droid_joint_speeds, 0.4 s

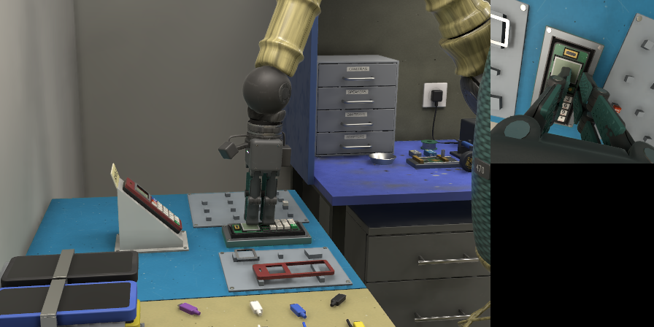R joints 149 1 21 124 -30 -27 42, 595 -68 40, 5 0 -100, 4 -100 1, 16. Torso joints 525. Camera 754 1124 440, -11 -96 -25, -99 11 0

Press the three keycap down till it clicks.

[-0.03, 0.09, 0.04, -0.04, 0.01, -0.13, -0.03, 0.86, 0.002]
